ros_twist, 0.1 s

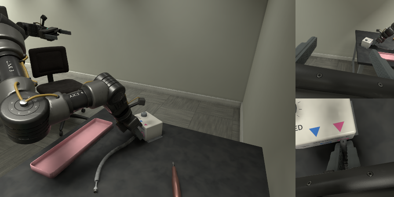R 324 -651 28, 45 -22 -86, -31 -95 7, 11. L 490 54 349, 28 -96 -7, -95 -27 -14, 110. Camera -221 -1059 493, 76 52 -40, 57 -82 4

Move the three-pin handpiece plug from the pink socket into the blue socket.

right_twist: {linear: {x: -0.035, y: 0.014, z: 0.000}, angular: {x: 0.00, y: 0.00, z: 0.00}}
right_gripper: {position: 0.000}
left_twist: {linear: {x: 0.000, y: 0.000, z: 0.000}, angular: {x: 0.00, y: 0.00, z: 0.00}}
left_gripper: {position: 0.110}
